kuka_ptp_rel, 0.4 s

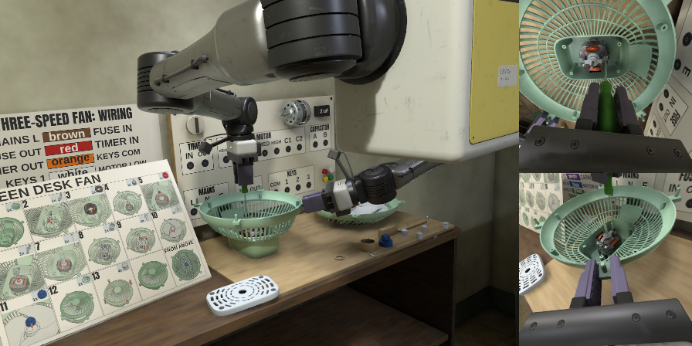R joints 39 55 -87 119 -48 -30 -79, 435 -139 133, 74 62 -26, 64 -76 0, 16. L joints 83 4 -101 68 88 -77 137, 575 -46 193, 0 0 -100, 95 -31 0, 19. Torso joints 430. Base. Camera -314 591 431, 77 -60 -20, -62 -78 -6

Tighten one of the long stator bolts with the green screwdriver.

R: GRIP(8.9)
L: PTP_REL {A1 -0.69, A2 -0.09, A3 0.52, A4 -0.31, A5 -0.71, A6 -0.20, A7 1.25}
L: GRIP(11.8)
